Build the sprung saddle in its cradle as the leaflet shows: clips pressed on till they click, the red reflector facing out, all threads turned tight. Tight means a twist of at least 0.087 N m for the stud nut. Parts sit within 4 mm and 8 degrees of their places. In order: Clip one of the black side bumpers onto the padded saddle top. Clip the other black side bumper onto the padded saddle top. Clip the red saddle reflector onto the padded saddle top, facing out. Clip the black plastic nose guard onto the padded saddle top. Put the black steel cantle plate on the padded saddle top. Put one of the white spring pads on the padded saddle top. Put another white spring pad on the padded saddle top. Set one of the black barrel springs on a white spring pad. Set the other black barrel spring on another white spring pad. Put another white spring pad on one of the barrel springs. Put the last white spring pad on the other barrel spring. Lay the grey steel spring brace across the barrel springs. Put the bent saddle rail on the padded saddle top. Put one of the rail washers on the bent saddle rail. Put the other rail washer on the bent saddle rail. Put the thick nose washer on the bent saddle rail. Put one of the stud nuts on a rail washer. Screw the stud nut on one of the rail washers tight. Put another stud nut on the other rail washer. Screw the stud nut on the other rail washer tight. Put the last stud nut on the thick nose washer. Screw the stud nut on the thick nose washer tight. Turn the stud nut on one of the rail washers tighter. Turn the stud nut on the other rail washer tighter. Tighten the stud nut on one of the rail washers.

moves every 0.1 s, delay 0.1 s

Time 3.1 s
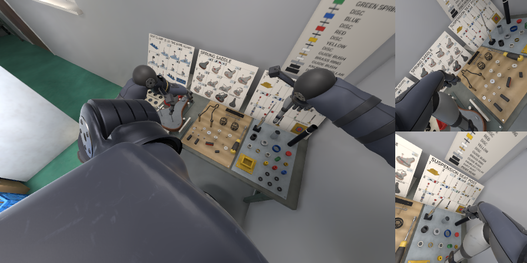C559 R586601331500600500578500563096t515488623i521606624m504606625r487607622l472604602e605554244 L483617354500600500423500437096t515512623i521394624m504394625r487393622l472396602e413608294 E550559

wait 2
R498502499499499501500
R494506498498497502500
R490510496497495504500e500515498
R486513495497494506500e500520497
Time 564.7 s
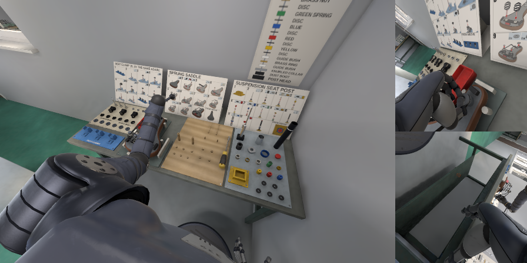C549 R559688247552530580415522548096t515488623i521606624m504606625r487607622l472604602e534609147 L436648407500600501572501430000t517463606i518442607m507457572r490459563l478460556e441619312 E532549

Lm500500502r500500502l501500502
Lr500500502
Lr500500502l500500502
L500499500l500500502
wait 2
L500500500t500495500i500505500
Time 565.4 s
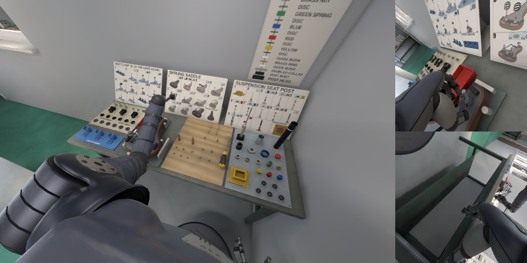C549 R559688247552530580415522548096t515488623i521606624m504606625r487607622l472604602e534609147 L436648407500600501571501430005t517468607i518439608m507457574r490459566l478461560e441619312 E532549

hold
Li501505500
Li501505500
Li500501500
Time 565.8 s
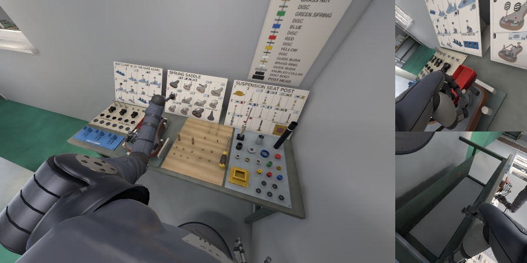C549 R559688247552530580415522548096t515488623i521606624m504606625r487607622l472604602e534609147 L436648407500600501572501430000t517463607i518443608m507457574r490459566l478461560e441619312 E532549

Lt500503499i500501499
Lt501495495i502509494m500500498r500500499l501500499
Lt502485490i504517488m500500497r500500497l501500497
Lt503478485i505523482m500500497
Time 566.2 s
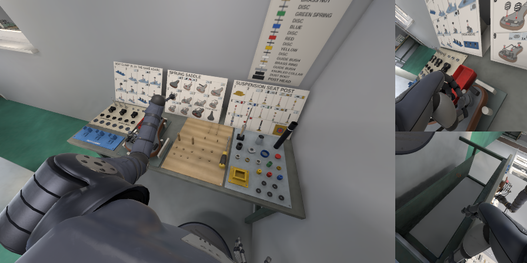C549 R559688247552530580415522548096t515488623i521606624m504606625r487607622l472604602e534609147 L436648407500600501572501430000t518460603i520448605m507457573r490459565l479461559e441619312 E532549

Lt503481488i504518487m500500497r500500497
Lt500501503i500500503m499500503r500500502l500500502
Lt500499503r500500503
Lt500498502i500499502
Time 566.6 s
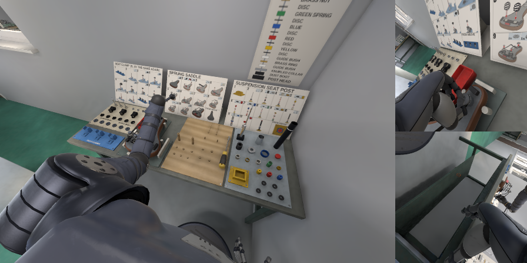C549 R559688247552530580415522548096t515488623i521606624m504606625r487607622l472604602e534609147 L436648407500600501571501430000t518460605i520450606m506457572r490460564l479461558e441619312 E532549

Lt500499499i500501500m500499500r500500501
Lt500498498m500500497r500500497l500500498
hold
Lm500500497r500500497l500500497
L500502500m500500497r500499498
Lr500499498l500499498
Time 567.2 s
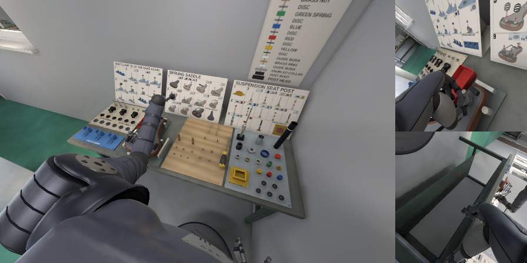C549 R559688247552530580415522548096t515488623i521606624m504606625r487607622l472604602e534609147 L436647408500600501571501430000t517460606i520449607m506456569r490459562l478460556e441619312 E532549

Lt501499499m500500498
hold
Lr500500499
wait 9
Li500501500
Li500501500
Li500501500
Li500501500
Li500501500
Li501500500
Li501500500
Li500500499
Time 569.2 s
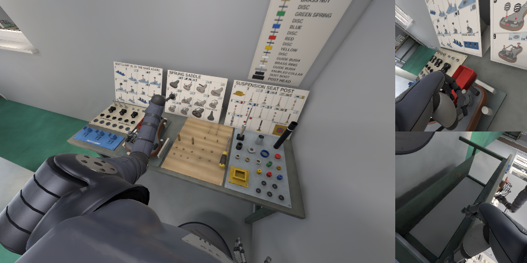C549 R559688247552530580415522548096t515488623i521606624m504606625r487607622l472604602e534609147 L436648408500600501572501430000t518461605i520449607m506456568r490459561l478460555e441619312 E532549

Li499500500
hold
Lt500499500
hold
Li500501500
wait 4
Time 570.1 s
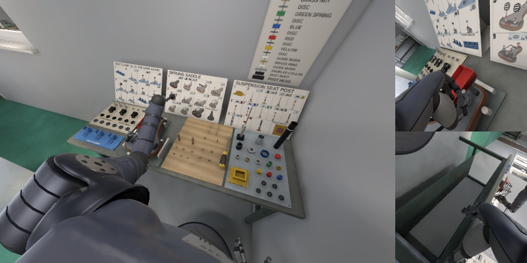C549 R559688247552530580415522548096t515488623i521606624m504606625r487607622l472604602e534609147 L436648408500600501571501430000t518461606i519449606m506456568r490459561l478460555e441619312 E532549

Li500500501
Lt500503500i499496501m500500502r500500502l500500501
Lt500506501i499491502r500501505l501502503
Lt500507501i498490501m500500502l501501504
Li499490502m500500502r500501503l501501503
Lt500502500m500500502r500500502
L500499500i500499500m500500502l500500501
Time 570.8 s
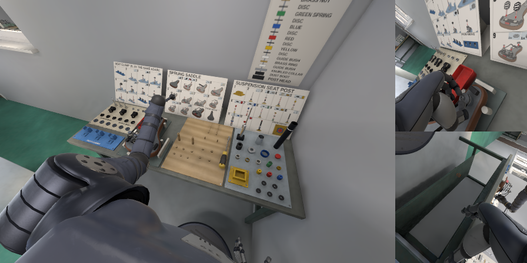C549 R559688247552530580415522548096t515488623i521606624m504606625r487607622l472604602e534609147 L436648407500600501571501430005t517468606i518438608m506456571r490460565l479461559e441619312 E532549

L500498500m500500502
Lm500500502
L500500500
Lt500496500i500505500
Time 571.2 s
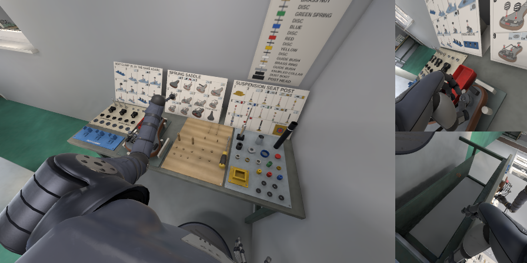C549 R559688247552530580415522548096t515488623i521606624m504606625r487607622l472604602e534609147 L436648407500600501572501430006t517468606i518437608m506457574r490460566l479461560e441619312 E532549

hold
hold
Lt500498500i501505500
Li501505500
Lt500502500i500500499
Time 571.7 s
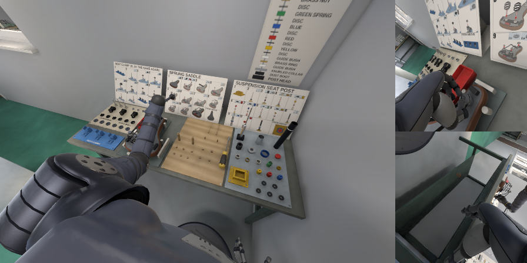C549 R559688247552530580415522548096t515488623i521606624m504606625r487607622l472604602e534609147 L436648407500600501572501430000t517463606i518443609m506457574r490460566l479461560e441619312 E532549

Lt501498498i501505496m500500499r500500499l500500499
Lt502489493i503512491m500500497r500500497l500500497
Lt503481487i505519486l501500497
Lt502481487i504518487m500500497r500500497
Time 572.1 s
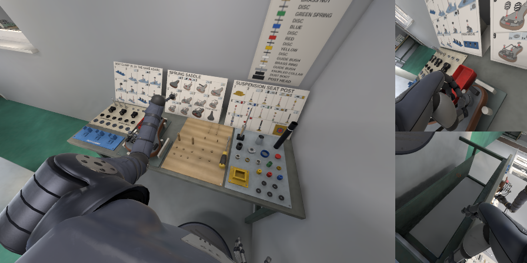C549 R559688247552530580415522548096t515488623i521606624m504606625r487607622l472604602e534609147 L436648407500600501572501430000t518460603i520448604m506457572r490460565l479461558e441619312 E532549

Lt502485491i503513492m500500497r500500497l501499497
Lt499502503i499498504m500500504r500500503l500500503
Lt499499502i500499503
Lt499500502i499497503
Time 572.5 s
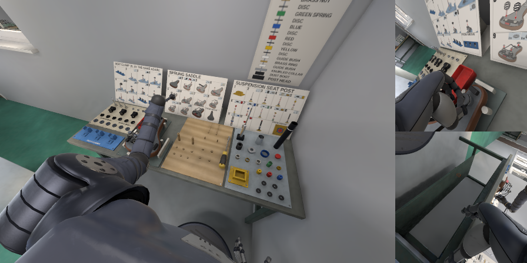C549 R559688247552530580415522548096t515488623i521606624m504606625r487607622l472604602e534609147 L436648407500600501571501430000t518460605i519449606m506457571r491460564l479461557e441619312 E532549

Lt501492496i501506497m500499500r499500500l500499500
Lt503483489i503515490m500500497r500500497l500500497
Lt504478482i505520483r500500497
Lt504478484i505520485m500500497r500500497l501500497
Lt504478483i505520484m500500497r500500497l501499498
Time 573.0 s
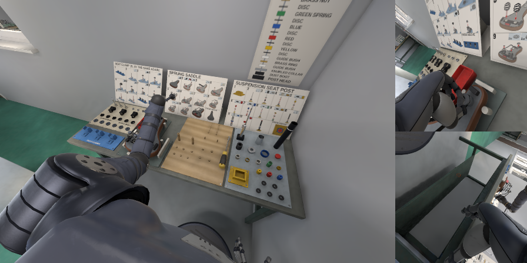C549 R559688247552530580415522548096t515488623i521606624m504606625r487607622l472604602e534609147 L436648407500600501571501430000t518458605i519449606m506457571r490460563l479461557e441619312 E532549

Lm500500497l501499498
Lt504477483m500500497r500500497l500500498
Lm500500497r500500497l500500498
Lm500500497l500500498
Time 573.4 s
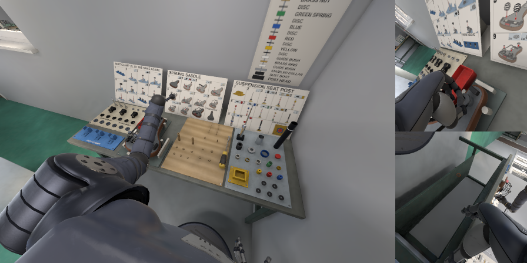C549 R559688247552530580415522548096t515488623i521606624m504606625r487607622l472604602e534609147 L436647407500600501571501430000t518458606i519449607m507456568r490460560l479460554e441619312 E532549

Li505521484m500500497r500499497l500499498
Li505521483m500500497l500499498
Lm500499498
Lt504477482m500499498r499499499l500499499
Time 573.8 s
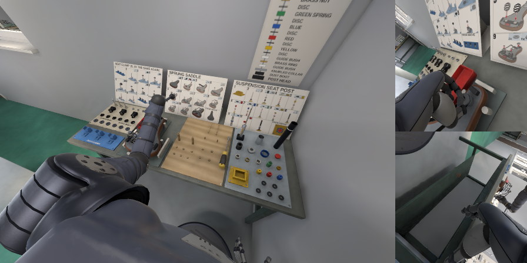C549 R559688247552530580415522548096t515488623i521606624m504606625r487607622l472604602e534609147 L436647408500600501571501430000t518458606i519449607m507456565r490459557l479459552e441619312 E532549

hold
Lm500499499r499499499
Lt504480484i505519485m500500501r500499500
Lt502490492i502508493m500501505r500500502l500501501
Lt500504499i499495499m500501508r500501505l501502506
Lt500509501i499490501m500501509r500501508l501502505
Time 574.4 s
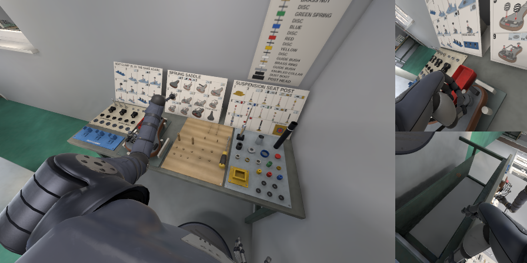C549 R559688247552530580415522548096t515488623i521606624m504606625r487607622l472604602e534609147 L436648407500600501572501430000t518458605i519448606m507456567r490459558l478460553e441619312 E532549

Lr500501507
Lt500507502i499494502l500500502
Lm499500502r500500502l500500502
hold
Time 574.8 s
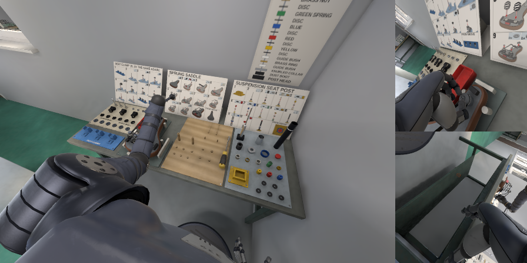C549 R559688247552530580415522548096t515488623i521606624m504606625r487607622l472604602e534609147 L436648407500600501572501430004t518467607i518439608m507457573r490460565l479461557e441619312 E532549

Lm500500501r500500501l500500502
hold
hold
hold
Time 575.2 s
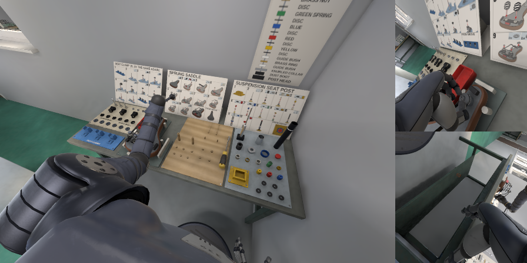C549 R559688247552530580415522548096t515488623i521606624m504606625r487607622l472604602e534609147 L436648407500600501571501430005t518468607i518439608m506457574r490460566l478461559e441619312 E532549

Lt500495500i501505500
hold
Li501505500
Li500503500
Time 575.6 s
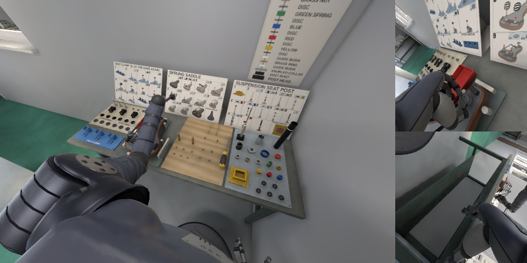C549 R559688247552530580415522548096t515488623i521606624m504606625r487607622l472604602e534609147 L436648407500600501572501430000t518463607i519443609m507457574r490460566l478461559e441619312 E532549

L500500500t500503499i500501499
Lt501494495i502510494m500500499r500500498l501500499
Lt502485489i504517487m500500497r500500497l501500497
Lt503479485i505522482
Lt502482489i503518488m500500497r500500497
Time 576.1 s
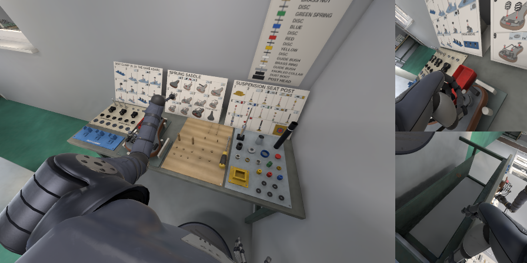C549 R559688247552530580415522548096t515488623i521606624m504606625r487607622l472604602e534609147 L436648407500600501571501430000t518459603i520449605m507457572r490460564l479461557e441619312 E532549

Lt503482489m500500497r500500497l501500498
Lt500501503i500501502m500500503r500500503l500500503
Lt500498502
L500500500t500498500i500503499m500500502r500500501l500500502
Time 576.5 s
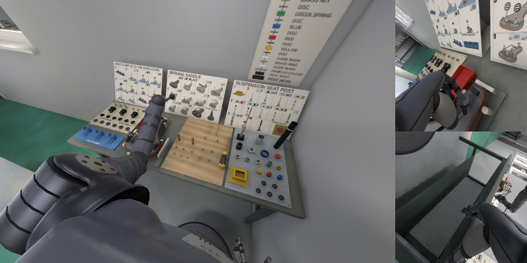C549 R559688247552530580415522548096t515488623i521606624m504606625r487607622l472604602e534609147 L436647408500600501571501430000t518459605i520449607m507457573r490460565l479461558e441619312 E532549

Lt500500501i500501499m500500497r500500497l500500498
Lt500500499r500500497
Lm500500497r500500497l500500498
Lm500499498r500499498l500499498
hold
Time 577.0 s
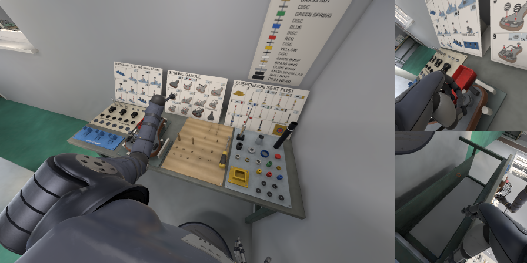C549 R559688247552530580415522548096t515488623i521606624m504606625r487607622l472604602e534609147 L436647407500600501571501430000t517460605i519449607m507456569r490459561l478460555e441619312 E532549

hold
Lt501500500
hold
hold
Lt500499500
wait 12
Lt500499500i500501500
Lt500502501i500497501m500500502r500500502l500500501
Lt500505501i499492501r500500503l501502503
Lt500507502i499490501r500499504l501501504
Lt500505501i498491501m499500502r500500502l501501503
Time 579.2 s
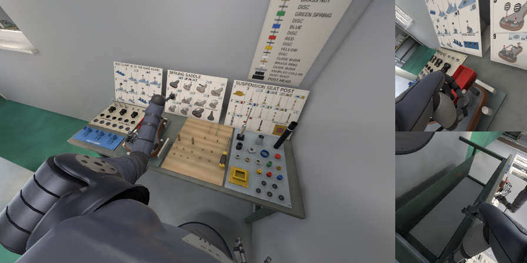C549 R559688247552530580415522548096t515488623i521606624m504606625r487607622l472604602e534609147 L436647407500600501571501430001t517465606i519442608m507456570r490459564l479461558e441619312 E532549

Li499496500m499500502r500500502l500500502
L500500500i500499500m500501503
L499501501i500501500m500500502r500501501
L499501502499500499500m500500502
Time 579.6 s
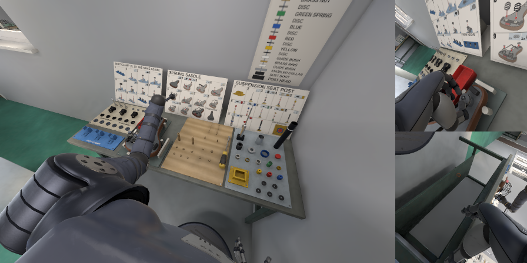C549 R559688247552530580415522548096t515488623i521606624m504606625r487607622l472604602e534609147 L436648407500600501571501430005t517467607i518438608m506456573r490459565l479461559e441619312 E532549

L499501502
L500501501500500500500t500495500i501505500m500500501
hold
Lt500499500i501506500
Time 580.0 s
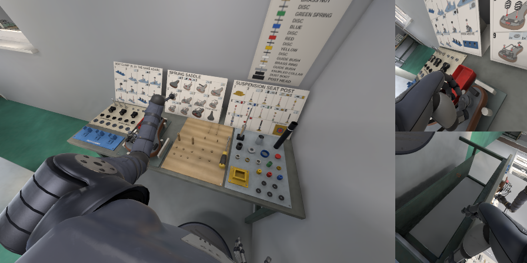C549 R559688247552530580415522548096t515488623i521606624m504606625r487607622l472604602e534609147 L436648408500600500571500430001t517465607i519442608m506456574r490460566l479461559e441619313 E532549

Lt500502499i500506499
Li500503499
Lt501494496i501507495m500500499r500500499l500500499
Lt502484491i503514490m500500497r500500497l500500498
